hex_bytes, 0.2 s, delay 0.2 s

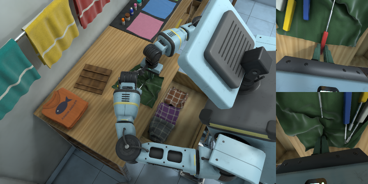R 58 995 642, 0 100 0, -88 1 48, 2. L -52 986 495, 1 100 3, 83 0 -55, 12. Base. Camera 1811, -1 88 48, 100 2 0

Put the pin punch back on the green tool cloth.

7917B88018007E47E1F668097FB7BE80282D7E6EB0800800800
